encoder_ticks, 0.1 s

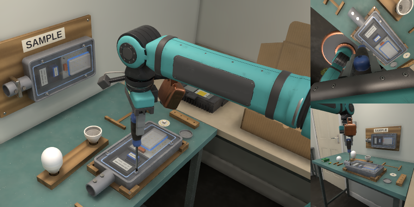R joints -25 -26 116 0 89 127, 360 137 212, 0 0 -100, 98 -22 0, 31. Camera -263 468 751, 71 -43 -55, -49 -87 5
1768,1752,3373,2047,3065,3494,31

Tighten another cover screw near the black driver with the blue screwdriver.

1769,1753,3371,2049,3069,3451,22
